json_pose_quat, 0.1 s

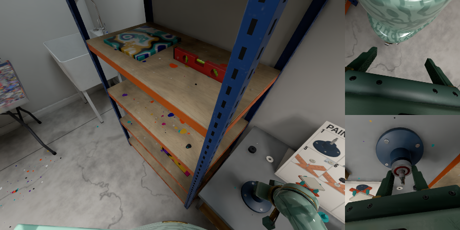R 277 -341 869, 36 -15 -92, 36 93 -2, 40. L 43 249 544, -9 -24 -97, -95 33 1, 110. Base. Camera 109 3 1491, 66 3 -75, 5 -100 0
{"right": {"position": [0.277, -0.341, 0.869], "rotation": [0.196, 0.176, 0.964, -0.044], "gripper": 0.040}, "left": {"position": [0.043, 0.249, 0.544], "rotation": [0.108, 0.576, -0.807, 0.072], "gripper": 0.110}, "base": [0.000, 0.000, 0.000]}

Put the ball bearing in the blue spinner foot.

{"right": {"position": [0.276, -0.340, 0.860], "rotation": [0.197, 0.176, 0.963, -0.043], "gripper": 0.031}}
